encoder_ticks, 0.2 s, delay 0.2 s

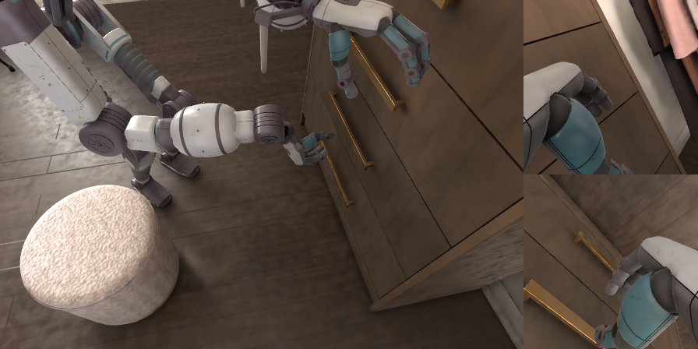R joints 44 -1 -32 91 24 -63 148, 688 202 510, 48 85 -20, -10 -18 -98, 47, tips 22 24 153, 30 92 154, 6 92 154. L joints 74 28 -43 123 -6 -80 56, 799 57 893, 59 -6 -81, -81 -7 -59, 91, tips 22 -2 153, 30 -114 155, 6 -114 154. Torso joints 296. Camera 869 -420 1231, -32 47 -82, 83 56 -1
2549,2040,1689,3088,2327,1333,3731,47,22,24,153,30,92,154,6,92,154,2893,2372,1553,3443,1983,1143,2688,91,22,-2,153,30,-114,155,6,-114,154,296

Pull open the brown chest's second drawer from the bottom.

2579,2042,1664,3029,2359,1409,3733,47,21,24,153,30,92,154,6,91,154,2893,2371,1553,3443,1983,1143,2688,91,22,-2,153,30,-114,155,6,-114,154,296
